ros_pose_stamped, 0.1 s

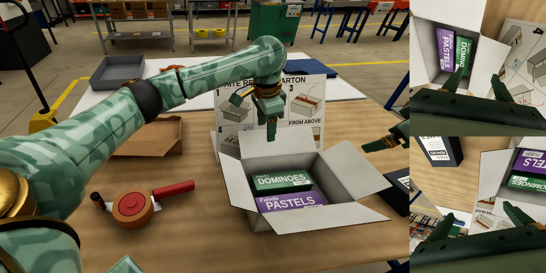R 691 -74 260, 49 27 -83, -82 48 -32, 110. L 598 188 211, 14 -14 -98, 71 71 0, 64. Base. Head 38 41. Camera 136 52 573, 59 46 -66, 61 -79 0
right_pose: {position: {x: 0.6913, y: -0.0735, z: 0.2604}, orientation: {x: -0.510, y: 0.809, z: -0.016, w: 0.292}}
right_gripper: {position: 0.1100}
left_pose: {position: {x: 0.5976, y: 0.1884, z: 0.2115}, orientation: {x: 0.381, y: 0.919, z: -0.039, w: 0.091}}
left_gripper: {position: 0.0638}
base: {forward: 0.0000, left: 0.0000, turn_left: 0.000}
head: {pan: 0.662, tilt: 0.716}

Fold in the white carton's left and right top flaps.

right_pose: {position: {x: 0.6734, y: -0.0863, z: 0.2435}, orientation: {x: -0.490, y: 0.842, z: 0.012, w: 0.224}}
left_pose: {position: {x: 0.5977, y: 0.1885, z: 0.2111}, orientation: {x: 0.380, y: 0.920, z: -0.039, w: 0.090}}
